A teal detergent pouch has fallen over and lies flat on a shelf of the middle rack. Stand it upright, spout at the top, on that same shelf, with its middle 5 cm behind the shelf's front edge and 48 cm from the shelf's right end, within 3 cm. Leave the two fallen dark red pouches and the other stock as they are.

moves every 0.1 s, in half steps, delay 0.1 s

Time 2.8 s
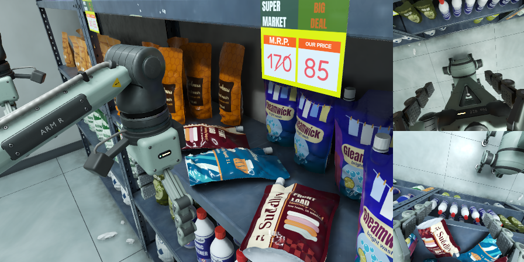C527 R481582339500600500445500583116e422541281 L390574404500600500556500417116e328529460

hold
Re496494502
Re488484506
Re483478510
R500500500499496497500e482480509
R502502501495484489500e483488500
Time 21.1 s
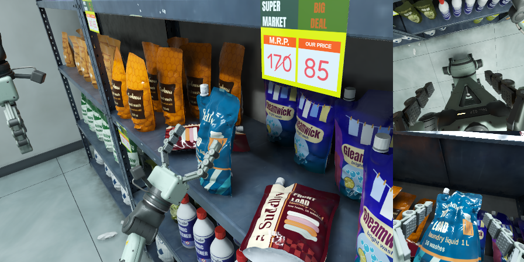C527 R493580400559438552566500425115e441632286 L390574404500600500556500417116e328528461

R486528488
R481526482
R471524472
R459520464e484486457
R447516454e479476446
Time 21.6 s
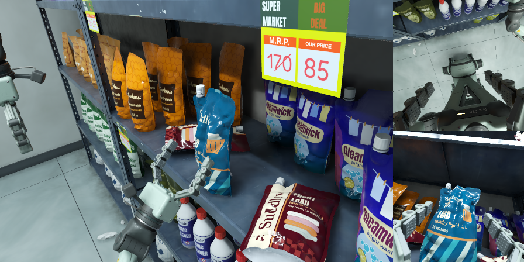C527 R486587394559438552566500425115e437632278 L390574404500600500556500417116e328529461

R437512447
R438504445
R447500454
R469500474
R491500492
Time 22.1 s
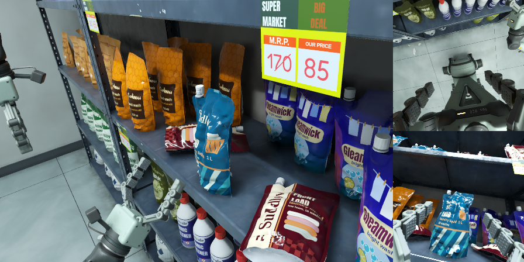C527 R472588382559439553566500425115e430624264 L390574404500600500556500417116e328529461

hold
hold
hold
hold
R500500500
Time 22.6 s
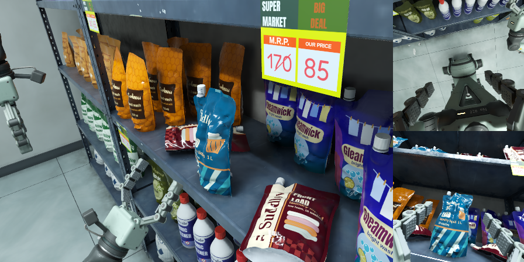C527 R472588381559438552566500425115e430624264 L390574404500600500556500417116e328529460

hold
hold
hold
hold
hold
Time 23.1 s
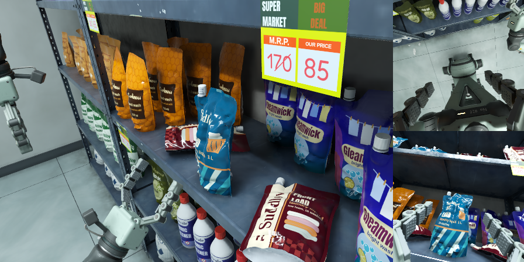C527 R472588381559438552566500425115e430624264 L390574404500600500556500417116e328529460

hold
hold
hold
hold
hold
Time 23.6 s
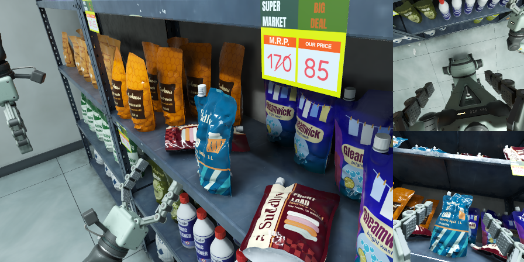C527 R472588381559438552566500425115e430624264 L390574404500600500556500417116e328529460

hold
hold
hold
hold
hold
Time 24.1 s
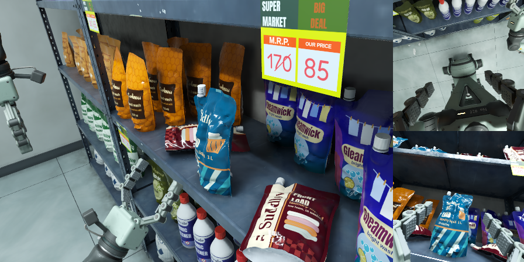C527 R472588381559438552566500425115e430624264 L390574404500600500556500417116e328529460

hold
hold
hold
hold
hold
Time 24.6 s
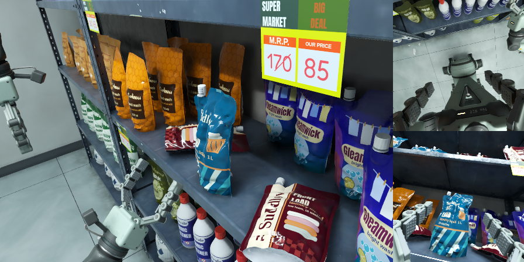C527 R472588381559438552566500425115e430624264 L390574404500600500556500417116e328529460

done
